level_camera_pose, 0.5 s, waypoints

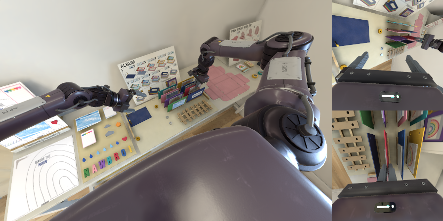R 214 579 570, -4 100 6, -50 -7 86, 5. L -152 492 351, 61 71 35, 61 -71 35, 110. Base. Head -31 58. Camera 699, 0 85 53, 100 0 0
R554645393496600506450493586005 L462623338561571535561429535110 B500500500 E500500

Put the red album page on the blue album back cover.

R548619385494600497463501593000
